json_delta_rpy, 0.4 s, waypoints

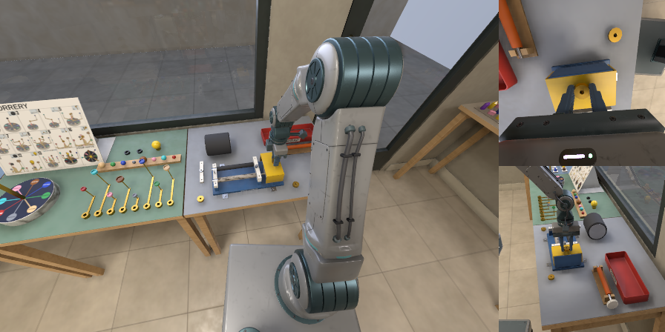R 504 55 95, 0 0 -100, -99 -15 0, 26. Base. Camera -1 152 694, 62 2 -79, 2 -100 0

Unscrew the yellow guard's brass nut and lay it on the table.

{"arm": {"position": {"x": -1.9, "y": 1.1, "z": -0.1}, "rotation": {"roll": 0.2, "pitch": 0.3, "yaw": 55.3}, "grip": 0.00}, "base": {"forward": -0.3, "left": 0.0, "turn_left": 0.0}}
